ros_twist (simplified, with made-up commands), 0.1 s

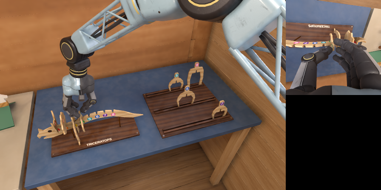R 723 533 184, -2 19 -98, -11 97 20, 9, tips 0 -15 176, 30 9 176, 0 18 180, -30 9 176. Camera 125 372 778, 72 -13 -68, -18 -98 -1

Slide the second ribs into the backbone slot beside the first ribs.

twist: {linear: {x: 0.059, y: -0.123, z: 0.048}, angular: {x: -0.04, y: 0.03, z: -0.42}}
gripper: {position: 0.026}
thumb: {thumb_x: 0.000, thumb_y: -0.015, thumb_z: 0.000}
index: {index_x: 0.000, index_y: 0.028, index_z: -0.001}
middle: {middle_x: 0.000, middle_y: 0.009, middle_z: 0.001}
ring: {ring_x: 0.000, ring_y: 0.023, ring_z: 0.001}
